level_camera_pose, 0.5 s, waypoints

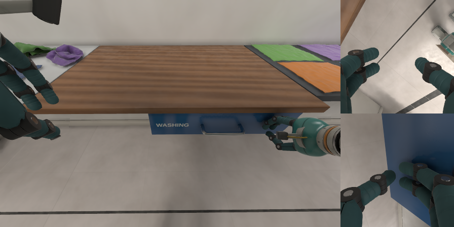R 330 319 239, 0 72 69, 0 -69 72, 4, tips 0 -11 145, 12 10 147, -12 10 147. L -181 122 122, -11 98 15, 61 19 -77, 48, tips 0 33 145, 12 -32 146, -12 -32 146. Base. Head 0 45. Camera 1037, 0 71 71, 100 0 0
R583580310500572569500431572004t500500500i500500500m500500500 L455530281489598515561519423048t500500500i500500500m500500500 B500500500 E500500

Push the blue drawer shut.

R583580313500572569500431572004i500499500
